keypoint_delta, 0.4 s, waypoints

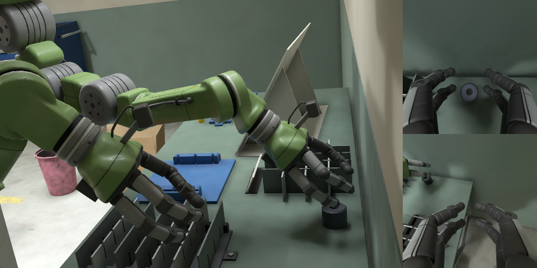R -58 302 570, 71 71 -2, -2 0 -100, 17, tips 18 -16 146, 18 17 146, -18 17 146, -18 -17 146. L 194 389 791, 72 67 -18, -25 0 -97, 55, tips 18 35 147, 18 -35 147, -18 -35 146, -18 35 146. Base. Camera 469, -4 32 95, 99 12 0

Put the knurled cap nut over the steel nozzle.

R500500500500500505500500496t500500500i500500500m500500500r500500500 L498537502496499494500500502t500500500i500500500m500500500r500500500 B500500500
